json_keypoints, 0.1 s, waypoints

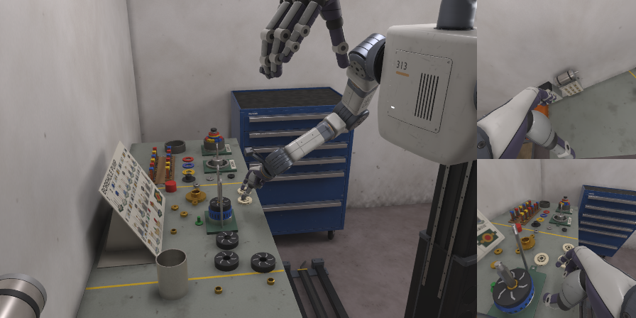R 310 -545 908, 48 -18 -86, -35 -94 -1, 38, tips 15 10 124, 15 84 126, 6 43 73, -10 40 66, -21 39 59. L 529 192 1496, 0 0 -100, -100 0 0, 96, tips 15 12 123, 21 -106 124, 4 -106 125, -13 -107 122, -28 -104 102. Base. Camera 823 665 1589, -35 -85 -39, -92 38 -1
{"right": {"points": [252.1, -524.0, 1010.7, 320.1, -517.8, 907.9, 299.5, -572.4, 907.5], "thumb": [15.2, 10.3, 124.5], "index": [15.3, 84.2, 125.7], "middle": [6.1, 43.2, 73.3], "ring": [-9.9, 40.4, 65.7], "little": [-21.0, 39.3, 59.2]}, "left": {"points": [528.8, 192.0, 1616.4, 470.9, 191.6, 1496.4, 586.9, 191.8, 1496.5], "thumb": [15.1, 12.0, 123.1], "index": [21.1, -105.6, 124.2], "middle": [4.0, -106.2, 125.3], "ring": [-12.5, -106.9, 121.5], "little": [-28.1, -104.4, 102.2]}, "base": [0.0, 0.0, 0.000]}

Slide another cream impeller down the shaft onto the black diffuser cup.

{"right": {"points": [237.2, -581.8, 996.4, 295.9, -582.6, 887.1, 258.8, -633.6, 885.7], "thumb": [15.2, 6.7, 124.5], "index": [15.0, 86.5, 125.6], "middle": [6.6, 43.3, 74.6], "ring": [-10.0, 40.5, 65.7], "little": [-21.4, 39.4, 59.7]}, "left": {"points": [530.5, 191.2, 1616.5, 472.5, 190.8, 1496.5, 588.5, 191.0, 1496.6]}, "base": [0.1, 0.6, 0.000]}
